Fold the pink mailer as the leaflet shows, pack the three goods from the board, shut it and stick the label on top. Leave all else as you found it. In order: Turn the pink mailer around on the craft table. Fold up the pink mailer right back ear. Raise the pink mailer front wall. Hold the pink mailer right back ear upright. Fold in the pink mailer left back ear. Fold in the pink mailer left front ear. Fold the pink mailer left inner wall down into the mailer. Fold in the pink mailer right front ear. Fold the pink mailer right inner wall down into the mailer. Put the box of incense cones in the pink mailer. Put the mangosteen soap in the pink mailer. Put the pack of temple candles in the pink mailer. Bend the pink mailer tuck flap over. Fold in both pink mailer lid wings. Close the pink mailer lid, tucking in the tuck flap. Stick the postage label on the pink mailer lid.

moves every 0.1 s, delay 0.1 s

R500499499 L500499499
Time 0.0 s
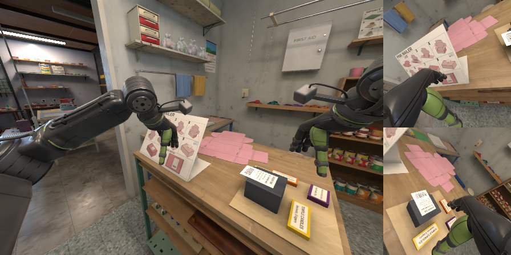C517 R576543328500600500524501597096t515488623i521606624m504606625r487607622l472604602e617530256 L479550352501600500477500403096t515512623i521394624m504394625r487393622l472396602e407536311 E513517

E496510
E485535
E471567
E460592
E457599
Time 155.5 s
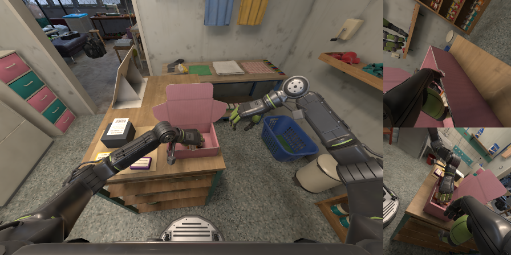C548 R551601344491600501401491508035t515521624i521572625m504572625r488573621l473575609e611582283 L499636347497591540400500493050t515486624i521422625m504421626r487426622l472425609e414605289 E500548

Lt500503500i500491500
hold
L499489499i500496500
L499471499
L499458500i500502500
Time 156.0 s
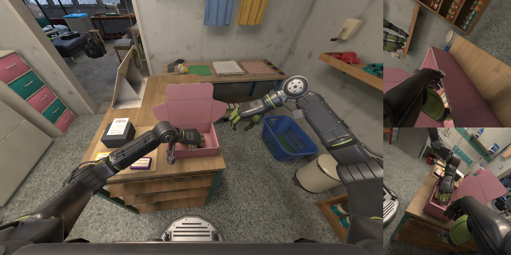C548 R551601344491600500401491508035t515521624i521572625m504572625r488573621l473575609e611582283 L498634347497592540400500493062t515491624i521412625m504415626r487415621l472413609e413604290 E500548

L499454499i500504500
L496457497500498499500i500504500
L491464495499494499500
L483474493497488498500i500501500
L475483489496482496500
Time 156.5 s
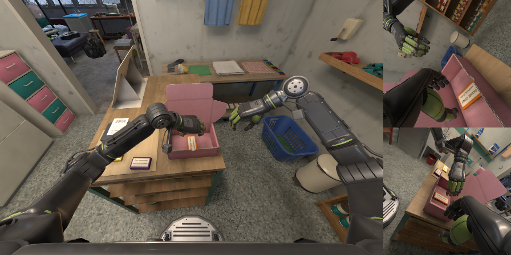C548 R551601344491600500401491508035t515521624i521572625m504572625r488573621l473575609e611582283 L497612346497592540401501489061t515491624i521415625m504415626r487415621l472413609e413597296 E500548

L468490486495478495500
L465495485494475494500
L464497484494474494500
L464497484494474494500
L464497484494473494500
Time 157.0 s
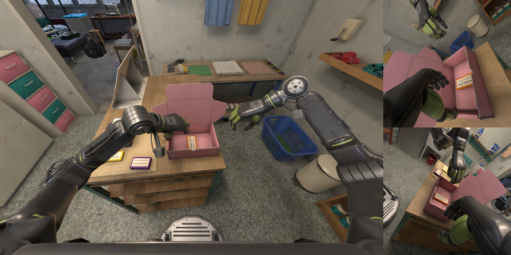C548 R551601344491600501401491508035t515521624i521572625m504572625r488573621l473575609e611582283 L480607339491596528414507449061t515491624i521415625m504415626r487415621l472413609e402598288 E500548

L464497484494473494500
L463498484494474495500
L463500485494474495500
L464503485494474494500
L464506484494474494500
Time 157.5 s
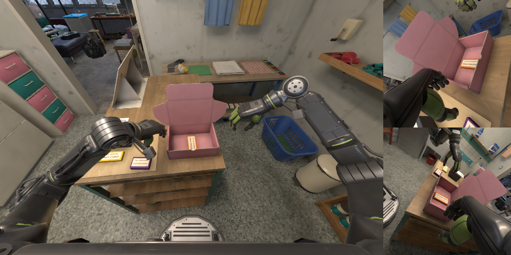C548 R551601344491600501401491508035t515521624i521572625m504572625r488573621l473575609e611582283 L460607330492599513451507413061t515491624i521415625m504415626r487415621l472413609e392599276 E500548

L463507483494474495500
L463509484494474495500
L472507488495480496500
L487503493498490498500
hold
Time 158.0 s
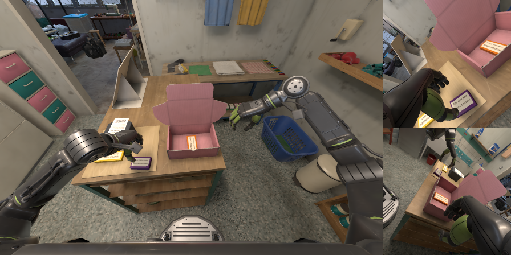C548 R551601344491600501401491508035t515521624i521572625m504572625r488573621l473575609e611582284 L442611322500600500496500400061t515491624i521415625m504415626r487415621l472413609e383598262 E500548

hold
hold
hold
hold
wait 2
L502515500t500507500i500493500m500493499r500492500l500493498
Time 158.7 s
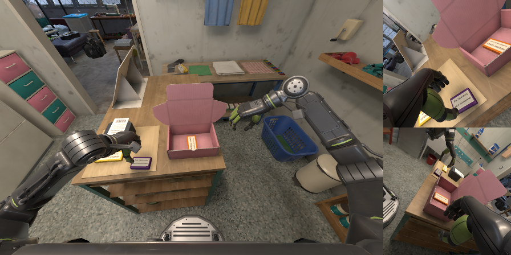C548 R551601344491600501401491508035t515521624i521572625m504572625r488573621l473575609e611582284 L441611321500600500498500400061t515491624i521415625m504415626r487415621l472413609e383598261 E500548

L502530501
L501535500r500494500
L501532499500501500500m500498500
L501529499
L500525500500500500500
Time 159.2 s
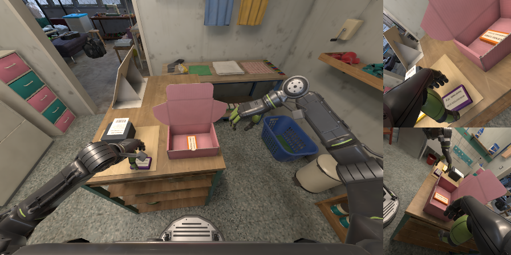C548 R551601344491600501401491508035t515521624i521572625m504572625r488573621l473575609e611582284 L442625322500600500497500400074t515498624i521408625m504409625r487408622l472407607e383601253 E500548

L500519499
L500514499
L500507499
hold
hold
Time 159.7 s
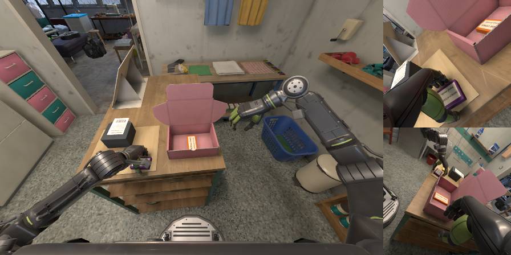C548 R551601344491600501401491508035t515521624i521572625m504572625r488573621l473575609e611582284 L442635322500600500497500400075t515498624i521408625m504408625r487408622l472406607e384603249 E500548

Lt500494500i500506500m500506500r500506500l500509502
Lt500488500i500512500m500512500r500512500l500517502
Lt500488500i500512500m500512500r500512500
Lt500489500i500512500m500512500r500512500l500505500
Lt500492500i500505500m500505500r500505500l500503500
Lt500499500i500501500m500499500r500504500l500501500
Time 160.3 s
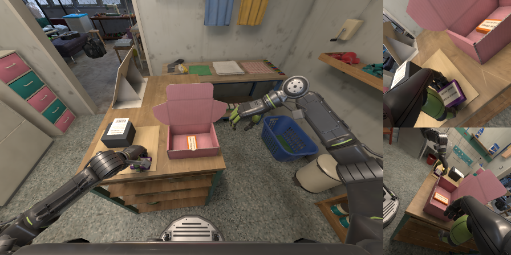C548 R551601344491600501401491508035t515521624i521572625m504572625r488573621l473575609e611582284 L442635322500600500497500400052t515488625i521420626m504420625r487421622l473422609e384603249 E500548

Lt500494499i500501499m500499499r500501500l500501500
Lt500491499i500502499m500500499
hold
Lt499491499i500505500m500504500l500502500
Li500506500
hold
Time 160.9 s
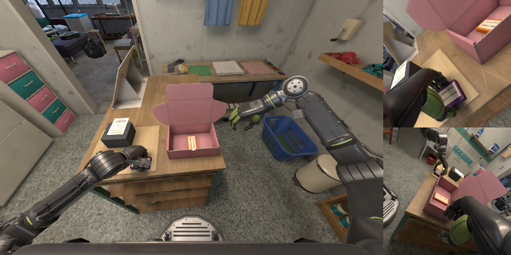C548 R551601344491600501401491508035t515521624i521572625m504572625r488573621l473575609e611582284 L442635322500600500497500400051t516487624i521420625m504421625r487422622l473424609e384603249 E500548

hold
L500483499
L500466499
L500458500
L501459499
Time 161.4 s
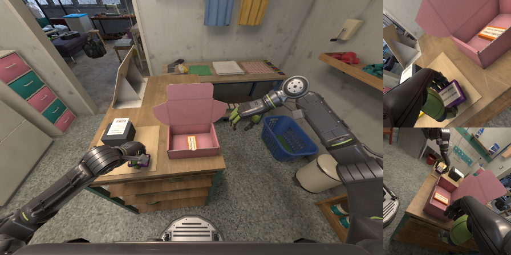C548 R551601344491600501401491508035t515521624i521572625m504572625r488573621l473575609e611582284 L442626322500600500497500400051t515487624i521421625m504421625r487422622l473425609e384602252 E500548

L503463500500502500500
L507467503500506500500
L515474507500512500500
L523481510500517500500
L530488513500522500500
